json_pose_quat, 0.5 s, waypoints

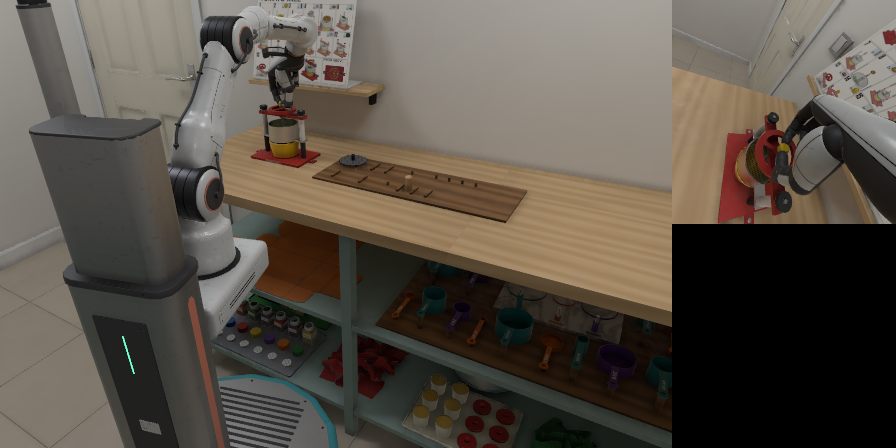R 779 68 1043, 2 2 -100, 71 70 3, 6, tips 24 46 155, 26 82 157, 9 63 90, -14 60 80, -31 59 73. Base. Camera -795 -582 1495, 84 25 -48, 27 -96 -3
{"arm": {"position": [0.779, 0.068, 1.043], "rotation": [0.006, 0.385, 0.923, 0.012], "gripper": 0.006, "thumb": [0.024, 0.046, 0.155], "index": [0.026, 0.082, 0.157], "middle": [0.009, 0.063, 0.090], "ring": [-0.014, 0.060, 0.080], "little": [-0.031, 0.059, 0.073]}, "base": [0.000, 0.000, 0.000]}

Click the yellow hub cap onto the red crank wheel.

{"arm": {"position": [0.779, 0.067, 1.035], "rotation": [0.007, 0.385, 0.923, 0.012], "gripper": 0.000, "thumb": [0.024, 0.050, 0.153], "index": [0.026, 0.078, 0.155], "middle": [0.009, 0.062, 0.091]}}
